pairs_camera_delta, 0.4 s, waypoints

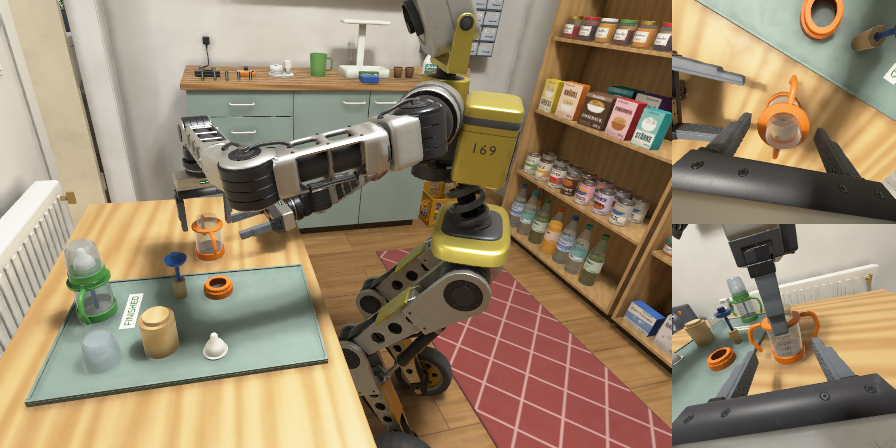R -230 4 977, -89 33 -32, -44 -46 77, 75. L -296 -7 932, -5 87 49, -88 19 -44, 87. Base. Camera 1279, 6 -87 -49

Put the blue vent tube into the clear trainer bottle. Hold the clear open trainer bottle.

R: position x=+0 y=+0 z=+0 | L: position x=-2 y=-23 z=-69 rotation rx=+0.4 ry=-6.3 rz=-3.4 | base forward=+0 left=+0 turn_left=+0.0
